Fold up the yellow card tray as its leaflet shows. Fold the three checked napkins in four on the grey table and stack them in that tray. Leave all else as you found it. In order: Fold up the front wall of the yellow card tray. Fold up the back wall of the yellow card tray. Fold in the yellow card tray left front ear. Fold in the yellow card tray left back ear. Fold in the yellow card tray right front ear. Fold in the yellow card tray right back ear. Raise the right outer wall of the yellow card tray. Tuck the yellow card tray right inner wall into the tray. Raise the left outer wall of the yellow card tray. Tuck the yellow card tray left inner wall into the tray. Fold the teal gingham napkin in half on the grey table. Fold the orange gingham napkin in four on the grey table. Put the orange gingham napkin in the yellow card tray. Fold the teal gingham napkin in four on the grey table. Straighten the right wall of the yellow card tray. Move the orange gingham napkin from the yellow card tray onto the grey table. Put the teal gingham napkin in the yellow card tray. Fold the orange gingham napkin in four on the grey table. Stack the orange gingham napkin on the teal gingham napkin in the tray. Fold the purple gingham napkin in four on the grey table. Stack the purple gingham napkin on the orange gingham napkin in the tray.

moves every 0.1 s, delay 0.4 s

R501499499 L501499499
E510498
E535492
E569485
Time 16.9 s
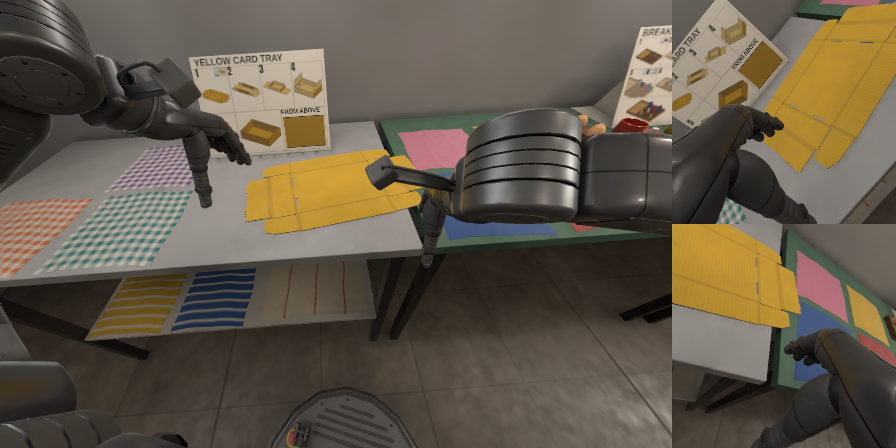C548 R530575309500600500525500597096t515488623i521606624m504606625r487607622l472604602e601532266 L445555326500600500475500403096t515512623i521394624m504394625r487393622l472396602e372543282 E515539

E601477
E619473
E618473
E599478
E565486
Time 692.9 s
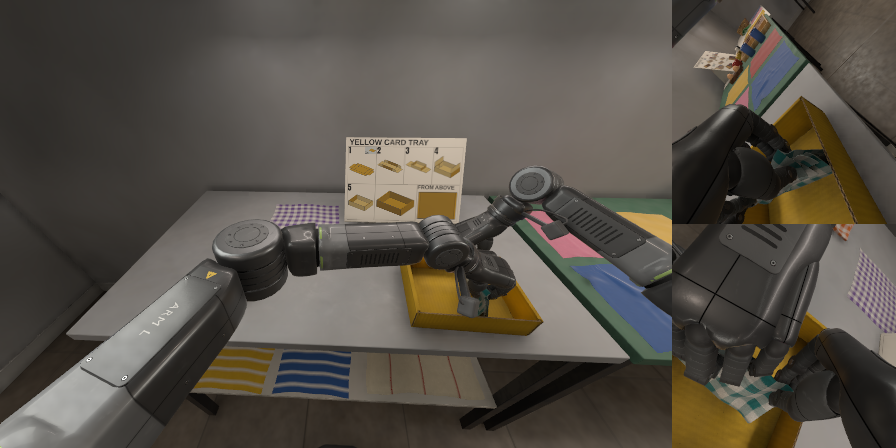C538 R575606340521598498403521509000t515537626i522552626m501551626r487547621l472549609e614565272 L573606319522596519403520509001t513461624i520444625m505446626r487450622l472450610e462563305 E502534

hold
R496500500500500501500 L496501499500500501500
R493501500500500502500 L493502499500500502500
R490504500500500504500 L489505499500500504500
R488505500501500505500 L487506500500500505500
R486507500501500506500 L486507499500500506500
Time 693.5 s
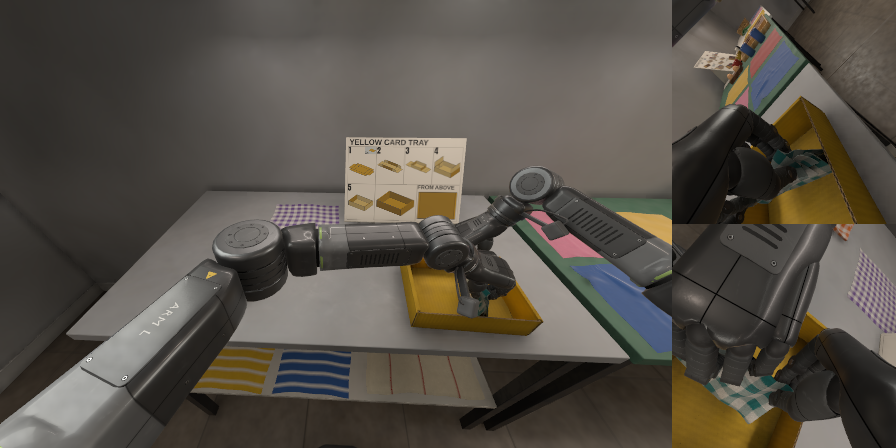C538 R575606340521598498403521509000t515537626i522552626m501551626r487547621l472549609e614565272 L573607319522596519403520509001t513461624i520444625m505446626r487450622l472450610e462563305 E502534

R485507500501500507500 L485507499501500507500
R485508500501500508500 L485509499501500508500
R486508501501500510500 L485509500501500510500
R487509500501500511500 L486510499501500511500
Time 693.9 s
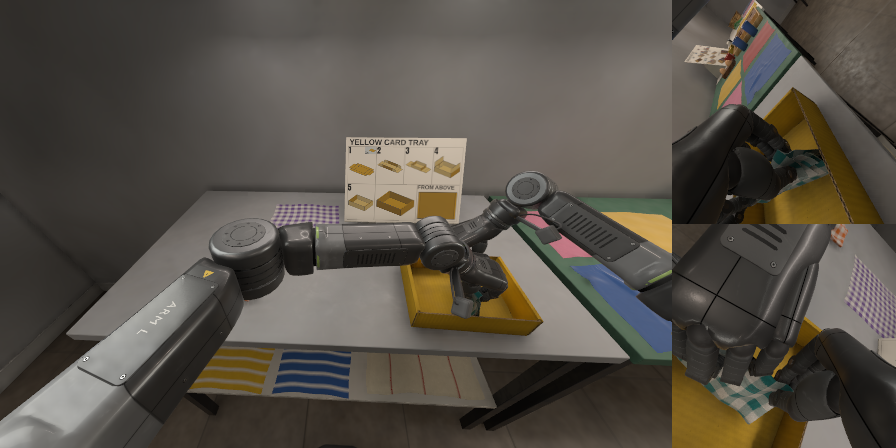C538 R571608341515599498402515509000t515537626i522552626m501551626r487547621l472549609e613567272 L569609320516597519402515509001t513461624i520444625m505446626r487450622l472450610e460562306 E502534

R487510500501500512500e501509497 L487509499501500512500
R488510500501500512500 L488510499501500512500e510502497
R490511500501500511500 L489511499501500512500e511508496
R494512500501500509500 L494512499501500509500
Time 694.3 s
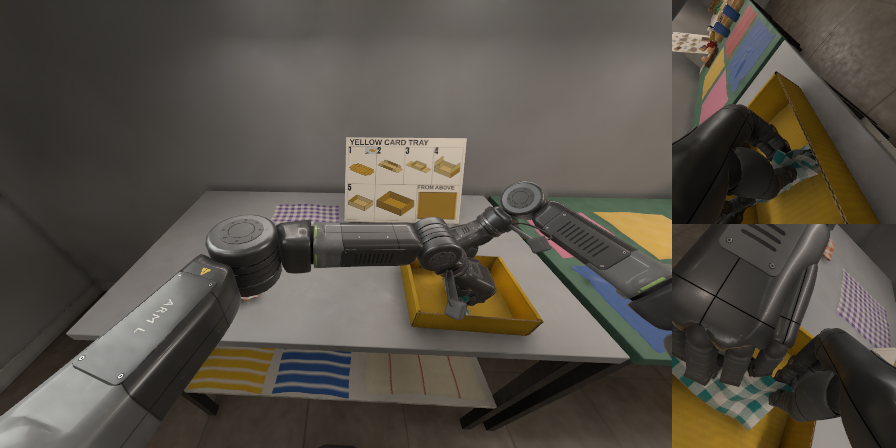C538 R566612341503600499400503509000t515537626i522552626m501551626r487547621l472549609e613570271 L563613320505598520400503509001t513461624i520444625m505446626r487450622l472450610e460561306 E502534

R499513499501500506500 L499513499501500506500
R502510499501500503500 L502511498500500503500
R503508499501500502500 L502508498500499502500
L501504498
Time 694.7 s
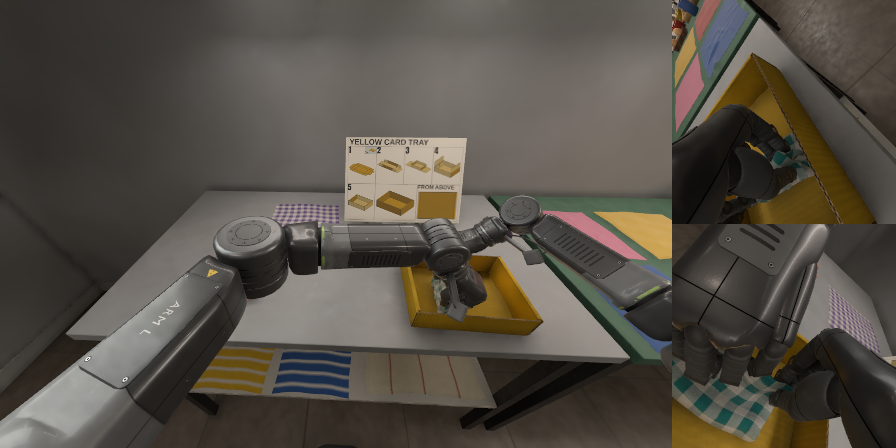C538 R561617341488599500401488509000t515537626i522552626m501551626r487547621l472549609e613574270 L558618320489597521401487509001t513461624i520444625m505446626r487450622l472450610e462561305 E502534

hold
hold
L499499500
hold
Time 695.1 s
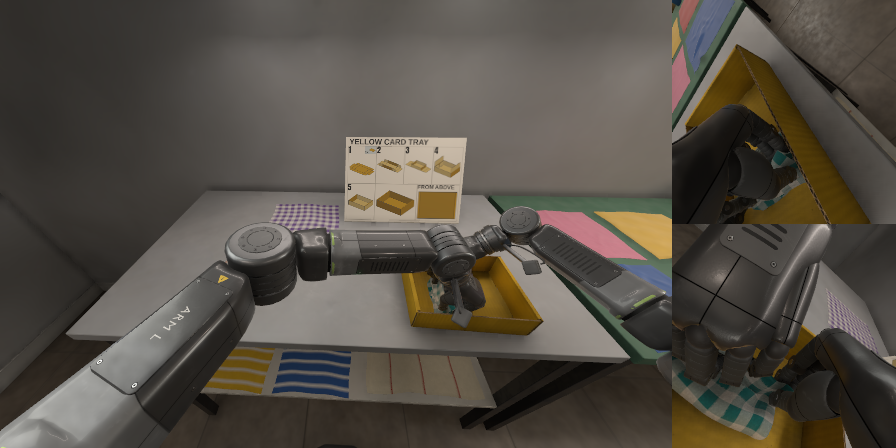C538 R561621341483598502402482509000t515537626i522552626m501551626r487547621l472549609e613577268 L559622320484596522402482509001t513461624i520444625m505446626r487450622l472450610e466563304 E502534

L499499499
hold
L499499499
hold
hold
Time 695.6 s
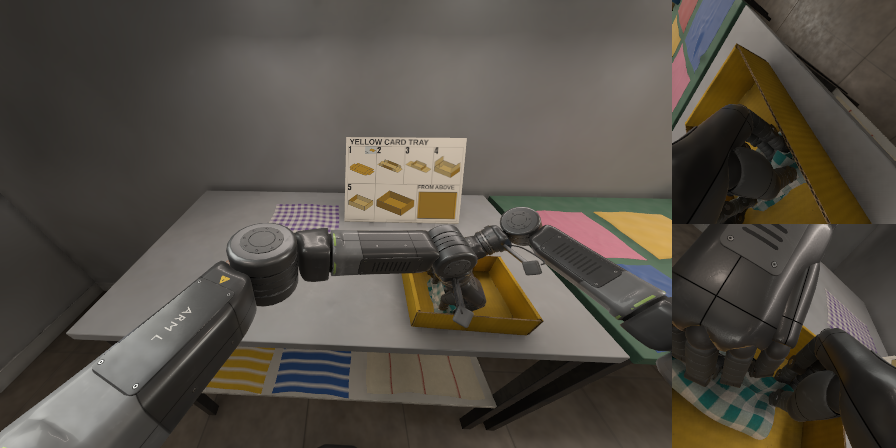C538 R561621342482598502402482509000t515538626i522552626m501551626r487547621l472549609e613577268 L559621320484596522402482509001t513461624i520444625m505446626r487450622l472450610e467563304 E502534

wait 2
R499501499500500498500t504536482i497480491m503492495r500503501l499503501 L499500499500500499500t506469484i500514494m500508495r500498500l499496500
R500501499499500497500t501511494i499499498m502506498r499515502l497515502 L498502498500500498500t503492496i501498499m499494499r500488501l498489501
R500502500499500496500t500485499i499518500m501523500r499525502l499527501 L498502498500500496500t501518501i501482501m499483500r499478501l499475501
R499502500499500495500t499476500i499523500m501522500r500524500l501528499 L498502499499500495500t501527501i501478501m499480500r500476500l501474500
R499501499500500494500t499471500i499522499m502518500r501514499 L499501500499500494500t501529501i500478500m500484499r501485499
R499500498500499494500t500485500i500514499m501510500r501509498 L499501499500500494500t500514499i500488499m500489499r501490499l502491498
R500501498500500494500t500496500i500505499r501506499 L500501499500500494500t500504500i500492500
R499501499500500494500t500501500l501501500 L500501499500500494500t500499500
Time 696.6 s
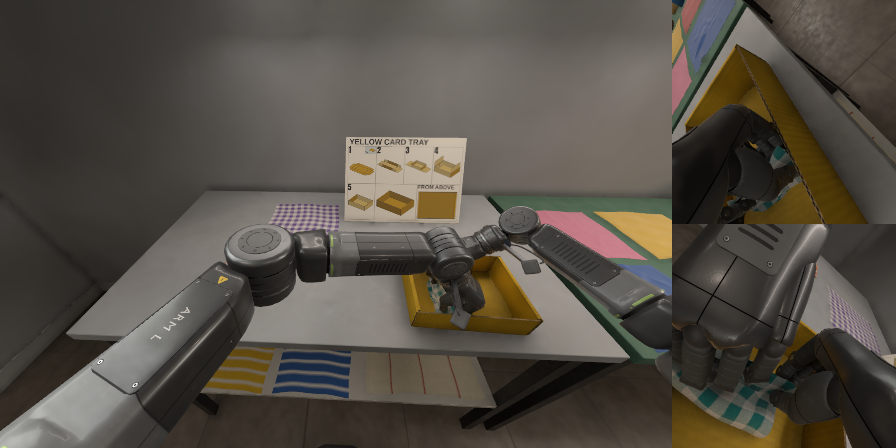C538 R562621342485599501401485509005t516538624i522557626m503559625r486561623l470563611e613577269 L559622320487597522402485509007t515460623i521439625m504439626r487439623l470438611e465564304 E502534

R500500499500500494500r500502500 L500501500499500495500
R500500499499500495500 L500501499499500495500
R500500499499500496500 L500501499500500496500
R499500499500500497500 L500501499500500497500i500499500
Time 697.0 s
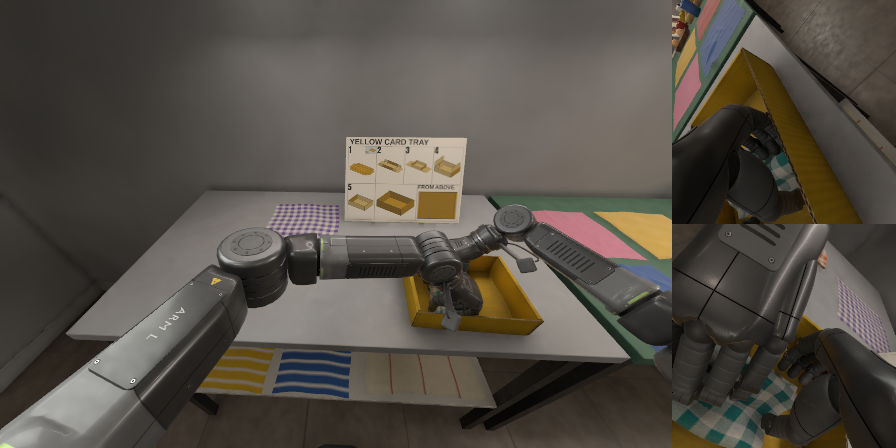C538 R562622341493600500401493509051t515513624i521580625m504579626r487578622l472581609e613576270 L560623320495598521401493509051t515487624i521420625m504421625r487421622l472419609e462567305 E502534

Li501500500
hold
Li501500500
hold
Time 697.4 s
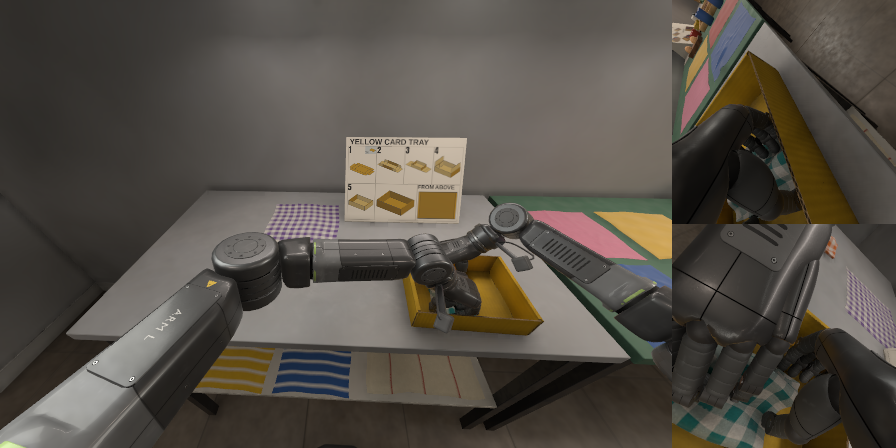C538 R563623341500600499400500509050t515515624i521579625m504579626r488579622l473582609e612575271 L560624320502598520400500509051t515486624i521418625m504421625r487420622l473418609e459569306 E502534

Li500501500
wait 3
Li500501501
R498498499
R497498499
Li501501500
hold
Li501501500
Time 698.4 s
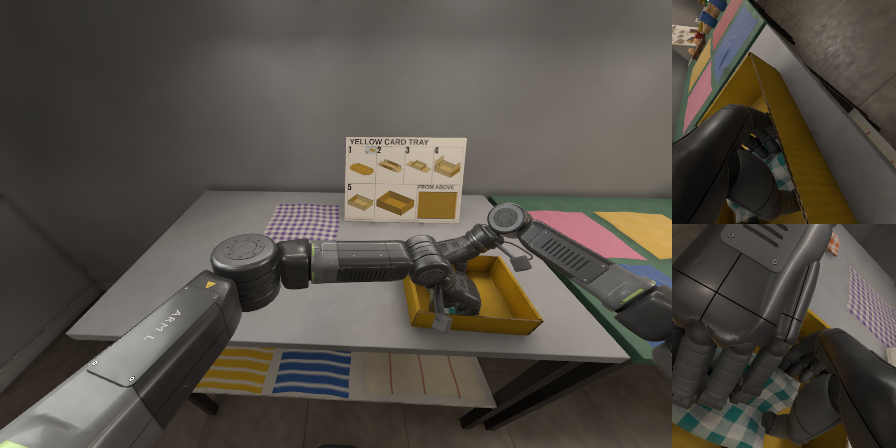C538 R563623341502600500400502509050t515515624i521579625m504579626r488579622l473582609e612575271 L561624320503598520400501509051t515486624i521420625m504421625r487420622l473418609e458570306 E502534

hold
R499497499 L499498499i500502500
R499494499 L498492499
R499489499 L499485499
R499484499 L499477499i500500499
R499480499 L498472499i500499500
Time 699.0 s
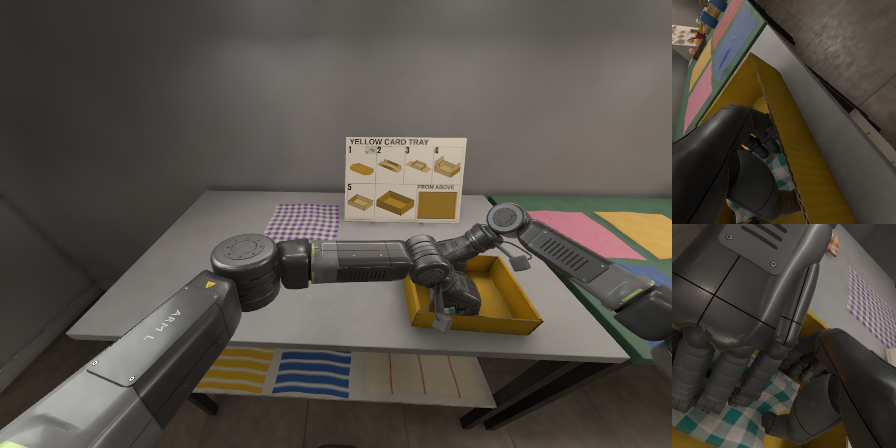C538 R562623341502600500400502509050t515514624i521579625m504579626r488579622l473582609e612575271 L561624320503598520400502509050t515486624i521420626m504421625r487420622l473418609e458570306 E502534

R500478499 L496468500
R501476499 L493468502499500500500e496481503
R502477498 L489469503498500501500
R504478497 L484473505497500502500
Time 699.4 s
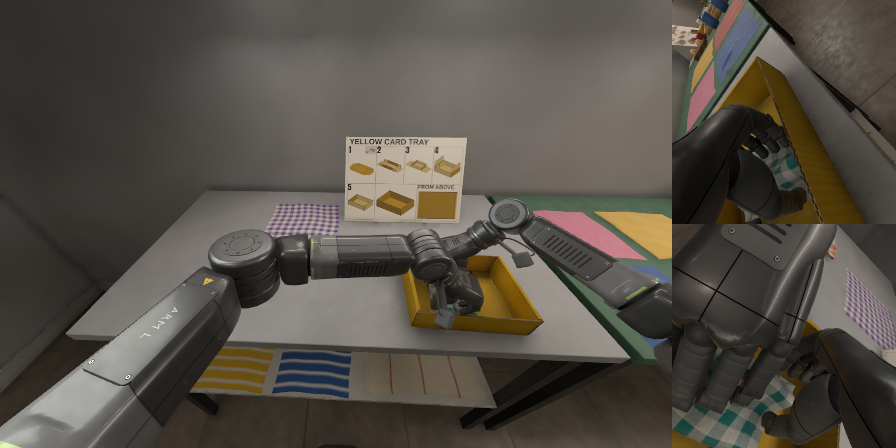C538 R562620341502600500400502509050t515514624i521579625m504579626r488579622l473582609e612574271 L561619320503598520400501509049t515486624i521422625m504421625r487420622l473418609e458567306 E502534

R506478496 L478478506
R507479496500500501500e504490497 L473483507498500501500
R507480496 L470489507
R506483496 L469492508499500500500
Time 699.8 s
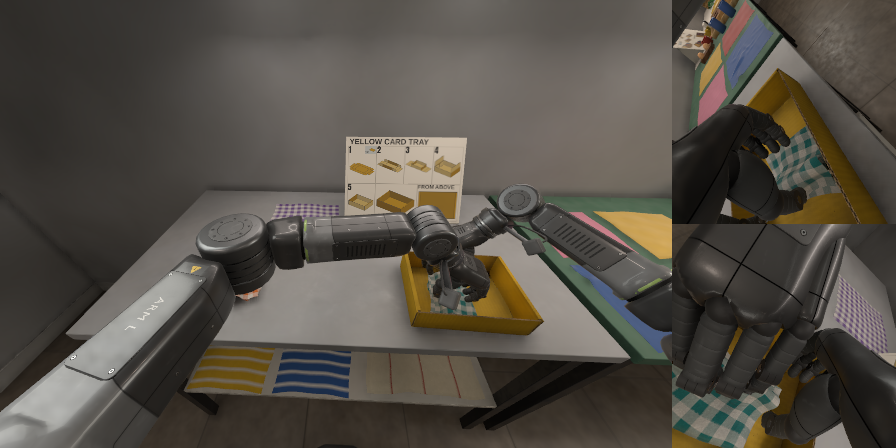C538 R563612341501600500400501509050t515514624i521579625m504579626r488579622l473582609e613571271 L559608320503598519400501509050t515486624i521421626m504421625r487420622l473418609e456560307 E502534

R505487497 L469493508499500500500
R503491497 L470493508498500500500
R502495498 L472493507
L475495506
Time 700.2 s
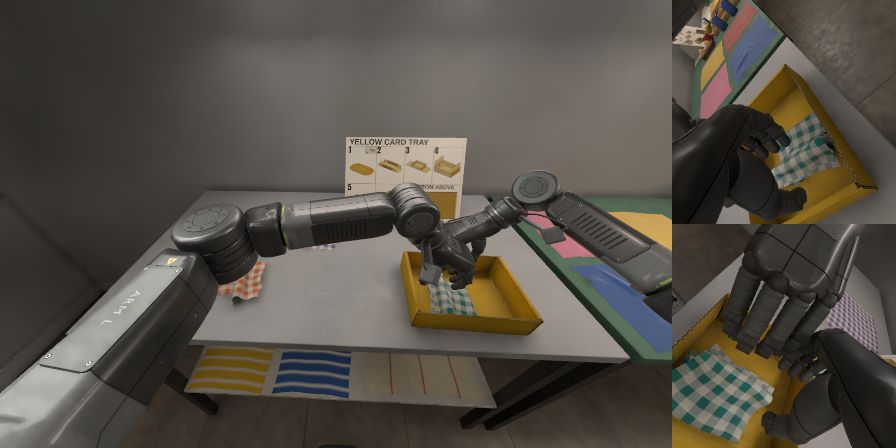C538 R566603340501600500400501509050t515514624i521579625m504579626r488579622l473582609e615567270 L549600324501599516400499509050t515486624i521421626m504421625r487420622l473418609e448557309 E502534

L480495504e485496500
L486496503499500500500
hold
hold
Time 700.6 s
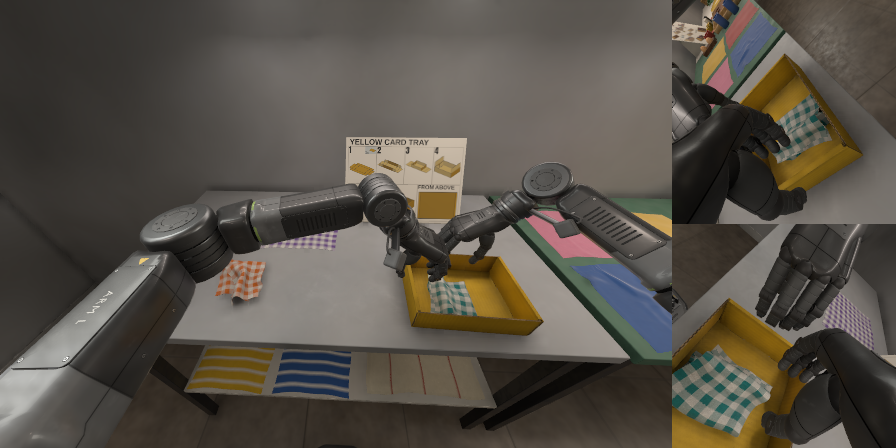C538 R568600339501600500400501509050t515514624i521579625m504579626r488579622l473582609e615566269 L537598327501599514400500509050t515486624i521421626m504421625r487420622l473418609e437558309 E502534

hold
hold
hold
L498499499
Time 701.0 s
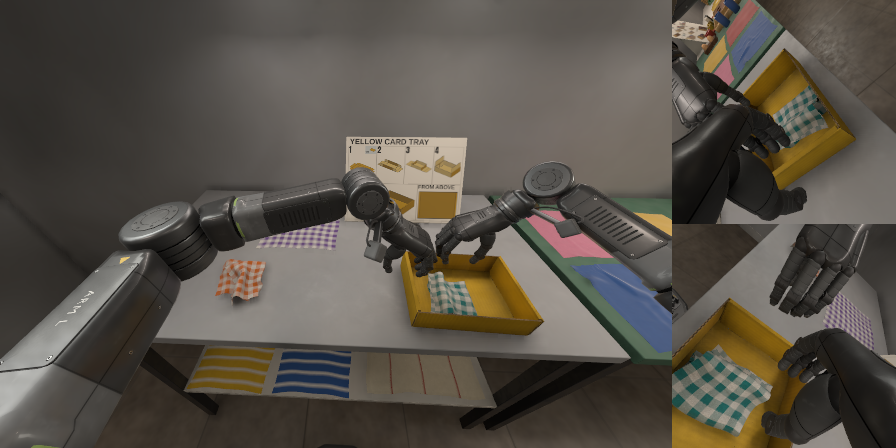C538 R568600339501600500400501509050t515514624i521579625m504579626r488579622l473582609e616566269 L532596329501599513400500509050t515486624i521421626m504421625r487420622l473418609e432557309 E502534

hold
L498499499
hold
hold
R500500500t500505500i500495500m500494500r500495500l500496500 L504499497t500495500i500505500m500505500r500505500l500506500
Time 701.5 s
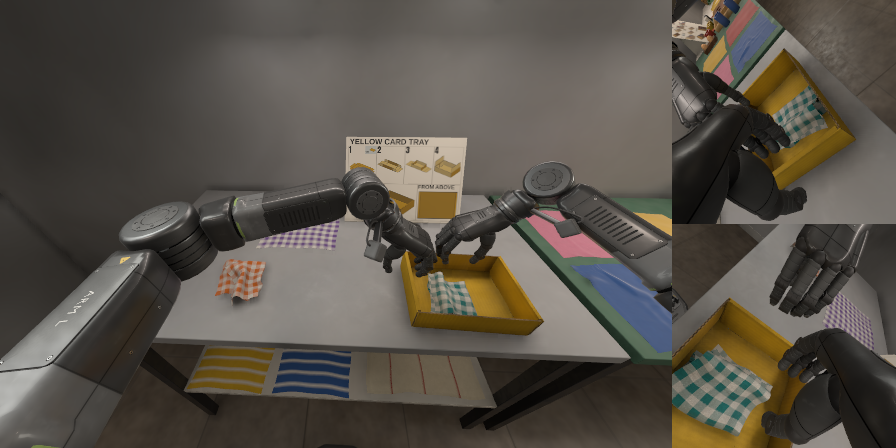C538 R568600339501600500400501509050t515514624i521579625m504579626r488579622l473582609e616566269 L532596329501599513400500509050t515486624i521421626m504421625r487420622l473418609e432557309 E502534

R502502500t500511500i500489500m500489500r500489500l500490500 L510499496t500489500i500511500m500510500r500511500l500512500
R504506500t500512500i500488500m500487500r500488500l500489500 L518499494501500500500t500488500i500513500m500512500r500512500l500513500
R505508499t500511500i500488500m500488500r500488500l500489500 L523499493t500489500i500513500m500512500r500513500l500513500
R506509499t500508500i500494500m500494500r500495500l500496500 L528499491t500490500i500509500m500512500r500512500l500511500
R506509500t500503500i500495500m500496500r500496500l500495500 L530499491502500500500t500491500i500507499m500505500r500506500l500505500
R506509500t500499500i500499500l500496500 L530499491t500497500i500505499m500505500r500504500l500503500e528492497
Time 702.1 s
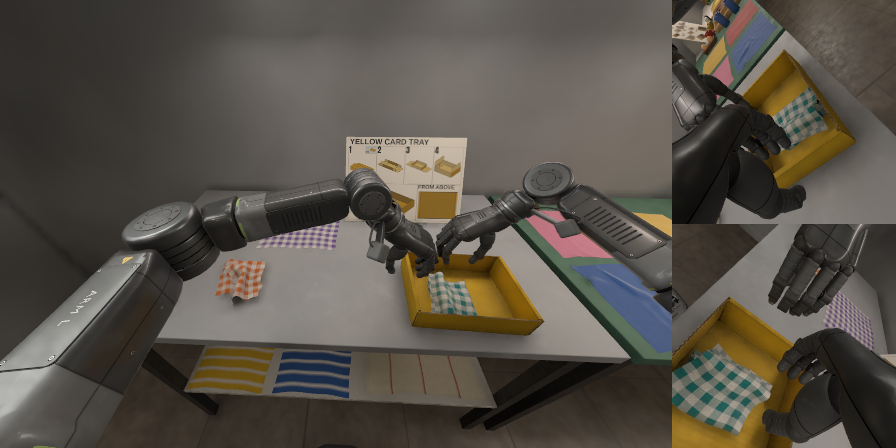C538 R568600339501600500400501509041t515519624i521575626m504574626r488575622l473578609e616566269 L533596328501599513400500509041t515481624i521426626m504425625r487425622l472424609e434557309 E502534

R505510500500500499500t501505498i500495499m500497499 L530500492t500496500i500503500m500503500e528485496
R504511499t500501500i500499500m500500499 L529502492501499499500t500494498i500504499m500503499e530488496
R502512499t500504499i500497499m500499499 L529505492t500499500i500501500m500501500e531497495
R502511500t500508498i500496499m500498499 L529507492t499500500e530503493
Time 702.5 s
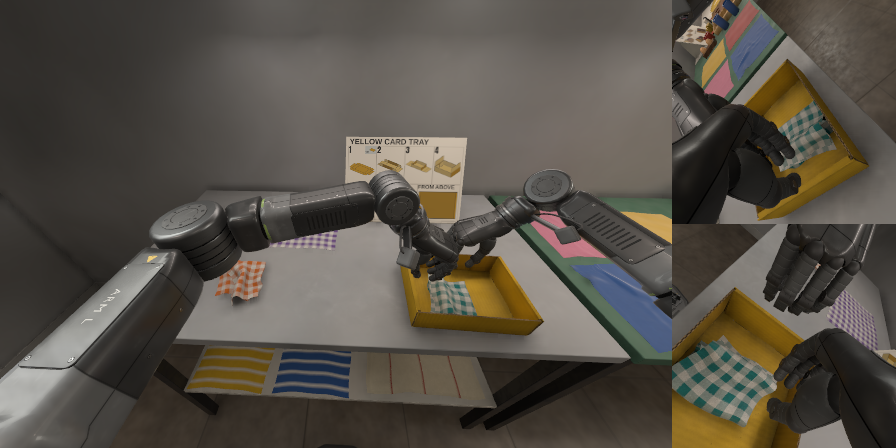C538 R571604339501600500400501509019t515530624i521564626m504563626r488564622l473568610e616567268 L544597325501599514400499509014t515468624i521439626m504439625r487440622l472438609e444556309 E502534

R501511500t500500501i500501500m500501500 L529508492t500502501
R500512499i500503501 L528511493i500499500
R499513499m500502501 L526515494
R499512499t500498500 L520520495
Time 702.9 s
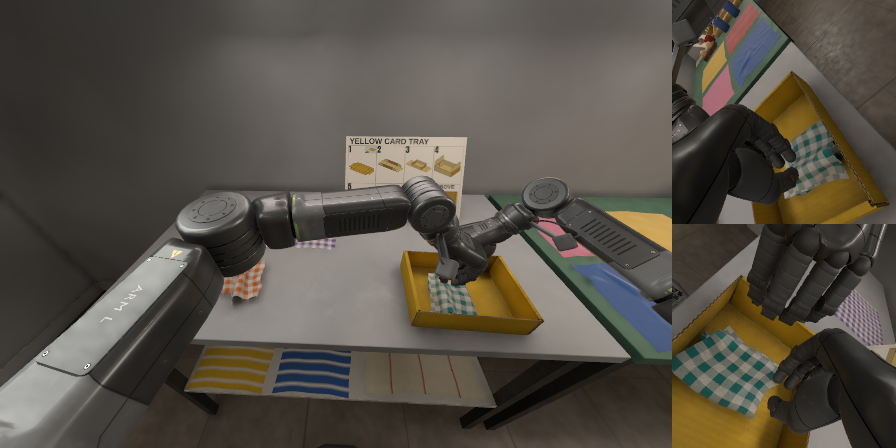C538 R573609340501600500400501509014t515532624i521561625m504561625r488563622l473564609e616569268 L556598322501599516400499508005t515463623i521444625m504442625r487441622l472439609e455552307 E502534

R499512499 L513524496
R499511499 L506527497
R499510499 L502526498
R499508499 L500521499
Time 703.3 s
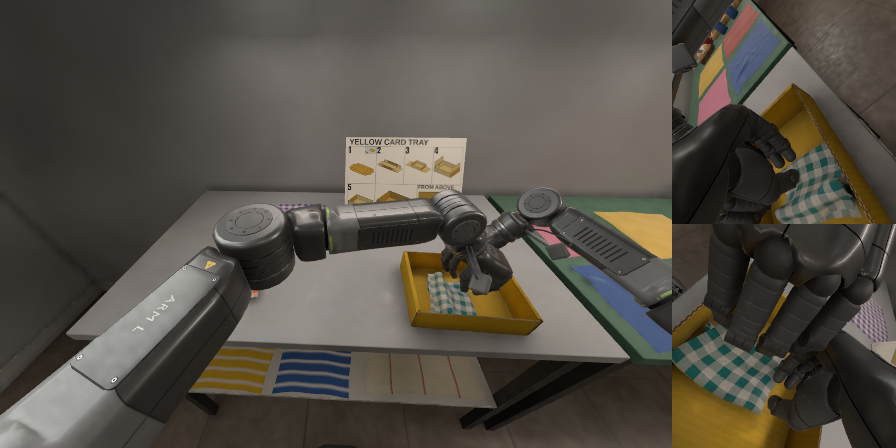C538 R573614340501600500400501509015t515532625i521562625m504562625r488563622l473564609e616571268 L568603320501599515400499509008t515465624i521442625m504442625r487441622l472439609e467555304 E502534

R499505499 L500515499
R499502499 L499508499
hold
hold
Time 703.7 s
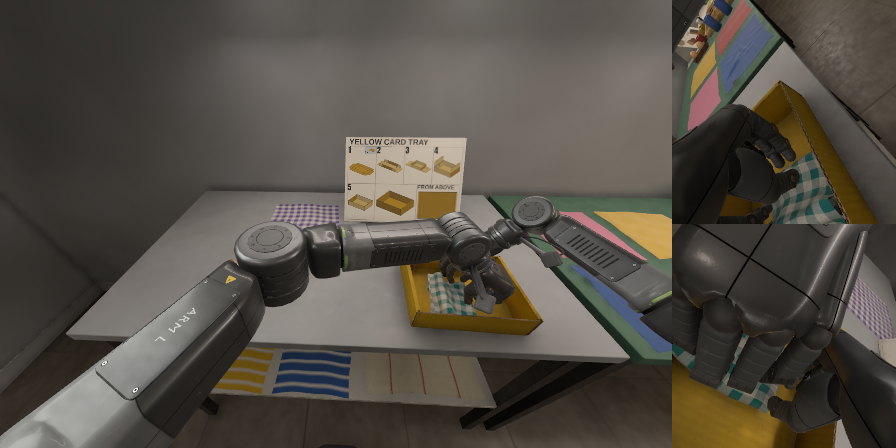C538 R574620340501600500400501509016t515531624i521562626m504562625r488563622l473564609e615573267 L572614319501599516400499508008t515465624i521442625m504442625r487441622l472439609e471562302 E502534

hold
R499499499
R499502499
R499505499
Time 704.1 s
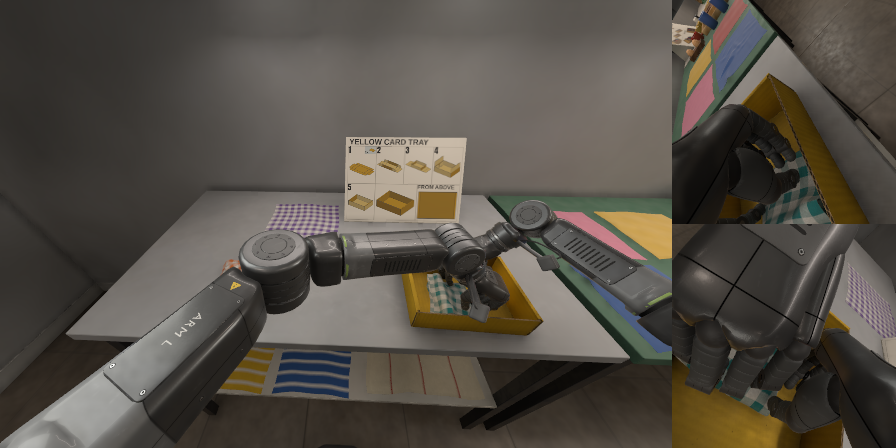C538 R574621340501600500400501509016t515531624i521562626m504562625r488563622l473564609e615574267 L572618319501599516400500509008t515465624i521442625m504442625r487441622l472439609e471564302 E502534

R499503499
hold
hold
hold
R499500499
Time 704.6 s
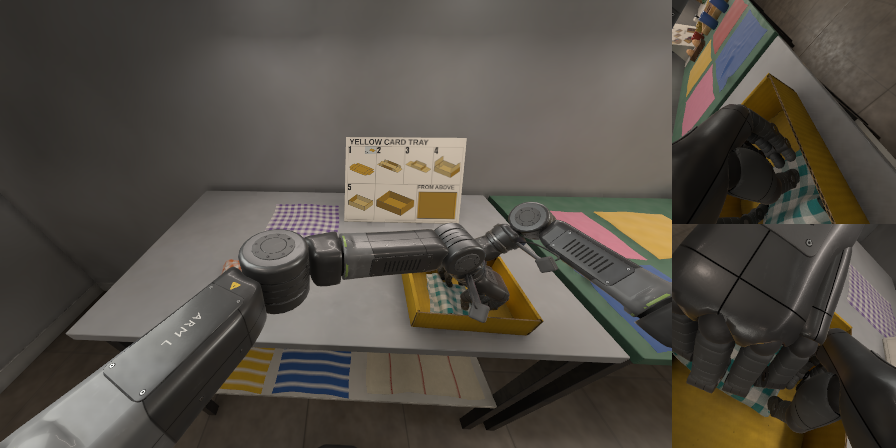C538 R573622340501600500400501509016t515532624i521562626m504562625r488563622l473564609e615574267 L572618319501599516400500508008t515465624i521442625m504442625r487441622l472439609e471564302 E502534

hold
Rt500500501
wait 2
Rt500499500
hold
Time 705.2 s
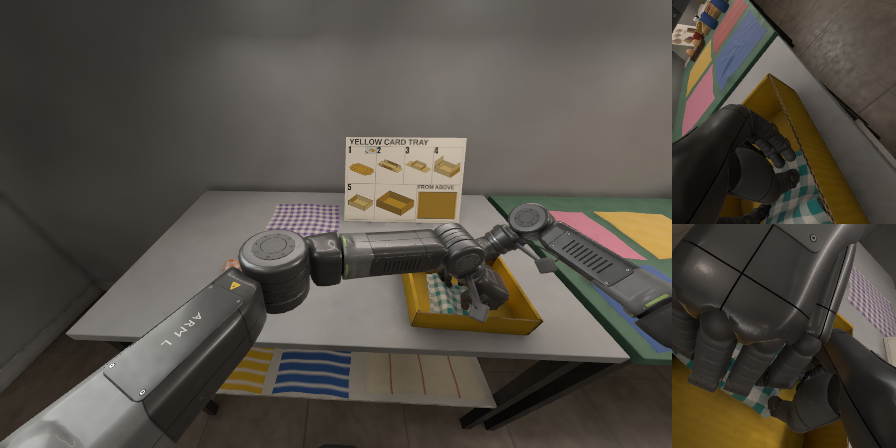C538 R573623340501600500400501509015t515532624i521562626m504562625r488563622l473564609e615574267 L572618319501599516400500508008t515465624i521442625m504442625r487441622l472439609e471564302 E502534

Rt499498500
R499500499
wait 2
R500500499
hold
R499500499t501499500
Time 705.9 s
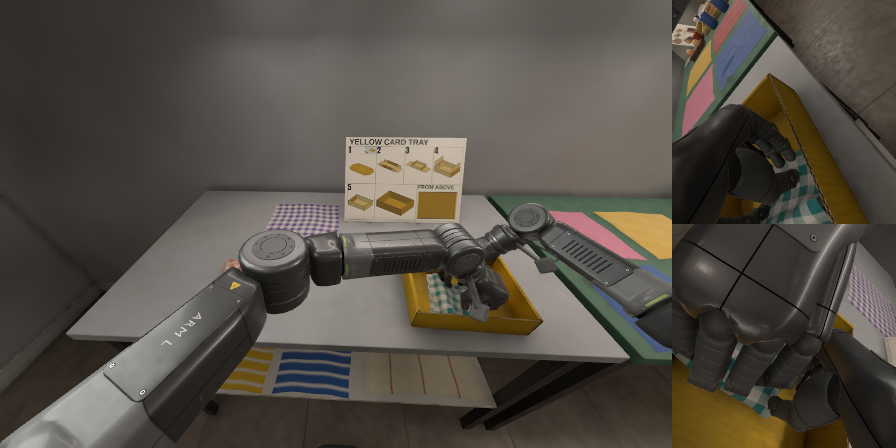C538 R573623340501600500400501509015t515532624i521562626m504562625r488563622l473564609e615574267 L572618319501599516400500508008t515465624i521442625m504442625r487441622l472439609e471564302 E502534

hold
R499500499
hold
hold
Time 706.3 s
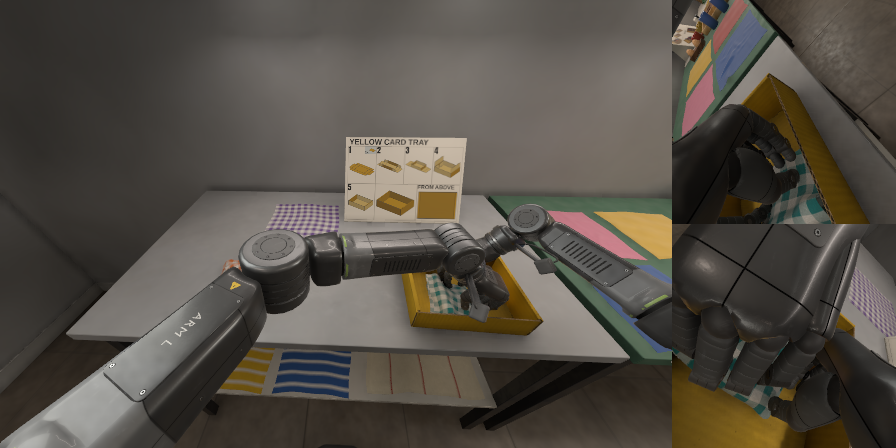C538 R574624340501600500400501509016t514532625i521562626m504562625r488563622l473564609e615575267 L572618319501599516400500508008t515465624i521442625m504442625r487441622l472439609e471564302 E502534

hold
L499501499500500499500
L498504499500500497500
Ri500501500 L497507499500500496500
L496509499500500495500
L494508500500500495500
L490507500499500496500
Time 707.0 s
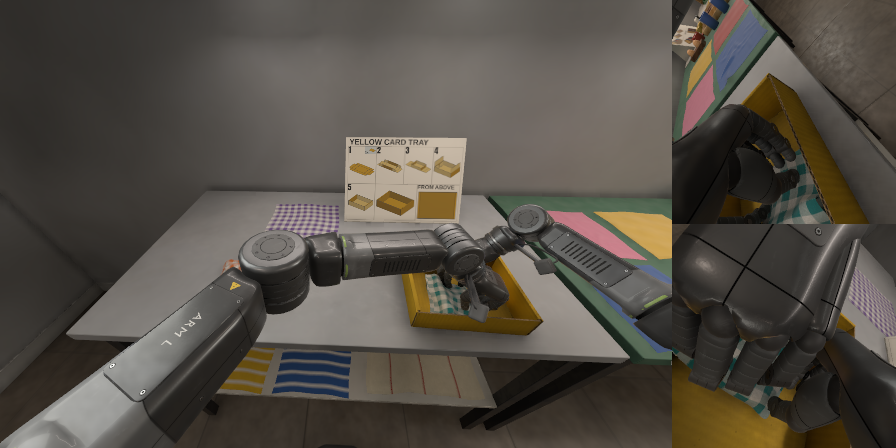C538 R574624340501600500400501509016t515531624i521562625m504562625r488563622l473564609e615575267 L572618319502599516400500509008t515465624i521442625m504442625r487441622l472439609e471565302 E502534

L487503500
L486501500500500499500
L486499500
L486499500
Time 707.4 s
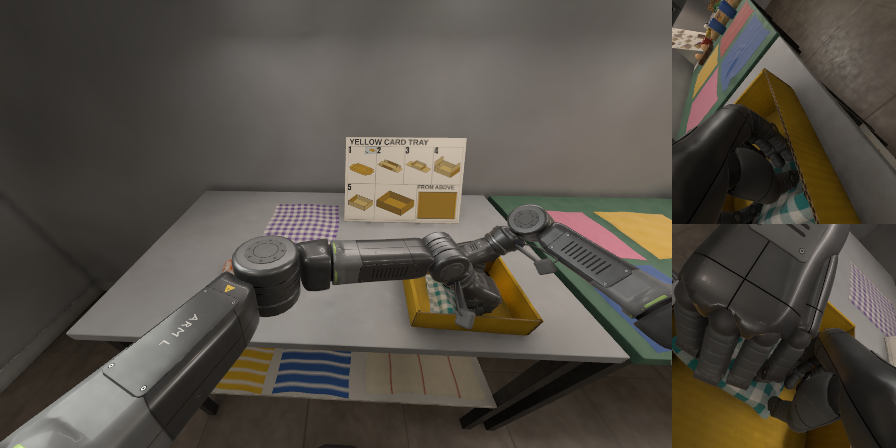C538 R574624340501600500400501509016t515531624i521562625m504562625r488563622l473564609e615575267 L571622319508598516401507508008t515465624i521442625m504442625r487441622l472439609e467568303 E502534

L485499500
L485499500
L485499500t500501500
L486499500500500501500
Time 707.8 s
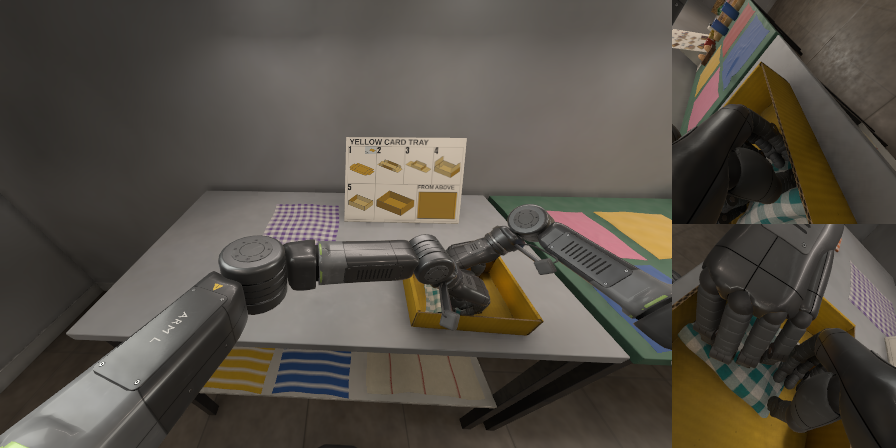C538 R574624340501600500400501509016t515531624i521562625m504562625r488563622l473564609e615575267 L566623320510598515401508508008t515464624i521442625m504442625r487441622l472439609e461570305 E502534

L486499500
L486499501500500502500
Rt499499500 L487498501
L488498500
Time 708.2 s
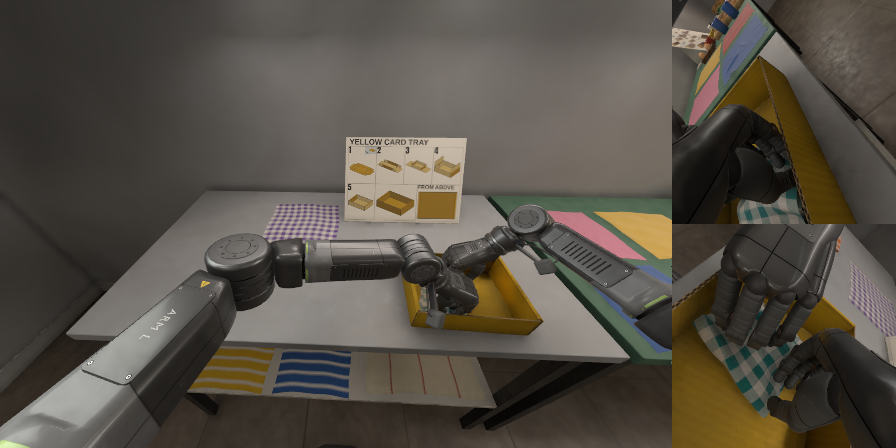C538 R574624340501600500400501509016t515531624i521562625m504562625r488563622l473564609e615575267 L561623320510598515401508508007t515464624i521442625m504442625r487441622l472439609e455570306 E502534

L490499500500500501500
L492499499
L495499499
hold
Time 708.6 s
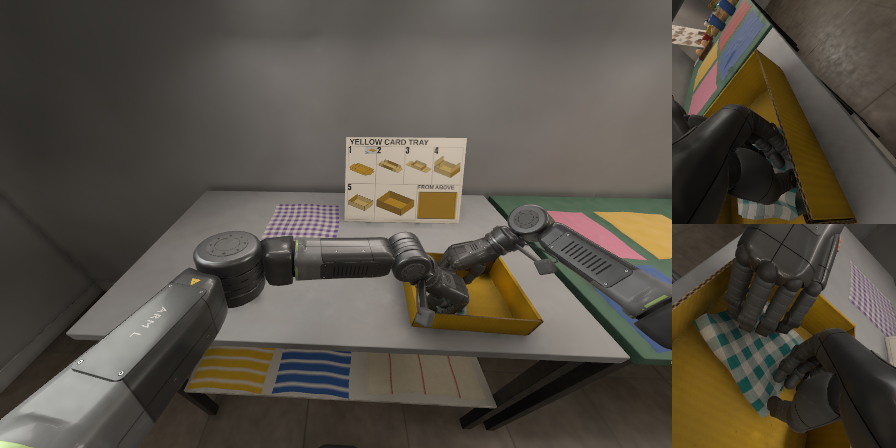C538 R574624340501600500400501509016t515531624i521562625m504562625r488563622l473564609e615575267 L555623321507599515401506508008t515465624i521442625m504442625r487441622l472439609e451570307 E502534

hold
hold
R499496499 L500494499500500501500
R499492499t500500501 L500487499e505489501
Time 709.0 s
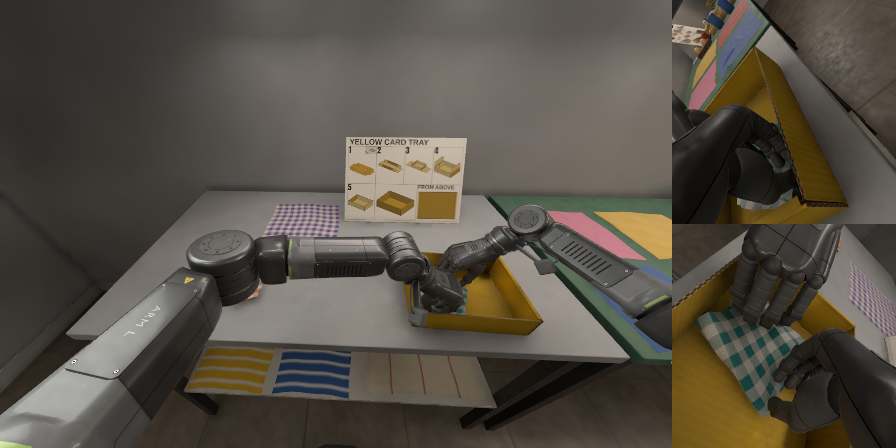C538 R574624340501600500400501509016t515531624i521562625m504562625r488563622l473564609e615575267 L553623321507599515400505508008t515464624i521442625m504442625r487441622l472439609e449569308 E502534

R499488500 L501479499501500502500
R499485499t500501500 L500475499501501503500
R498482499 L500471499500500503500
R498481499 L498469500500500503500
R497481499 L497469500
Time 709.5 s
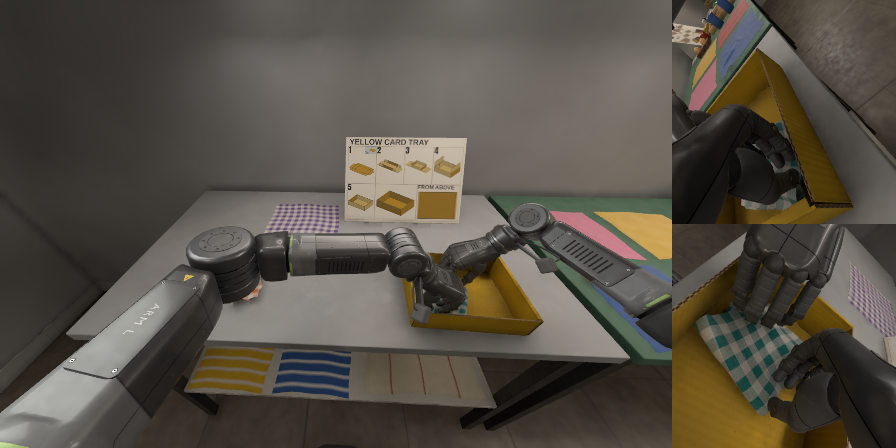C538 R574623340501600500400501509017t515531625i521562625m504562625r488563622l473564609e615574267 L553620321505599515400504508008t515464624i521442625m504442625r487441622l472439609e449568308 E502534

R496481499 L494469502
R494482499 L487474504
R492482499 L479479506e485488503
R490483498 L474485507e479491503
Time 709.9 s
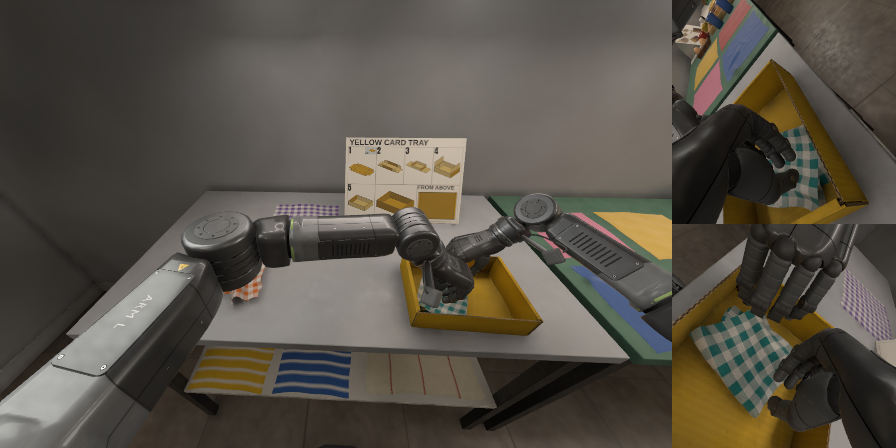C538 R574616340501600500400501509016t515532625i521562625m504562625r488563622l473564609e615572267 L553609321501599516400500509008t515464624i521442625m504442625r487441622l472439609e451561308 E502534

R489483498 L471489508499500500500e476495502
R490483498 L471491508
R490484498500501501500 L471491508
R491485498 L473492506499500500500
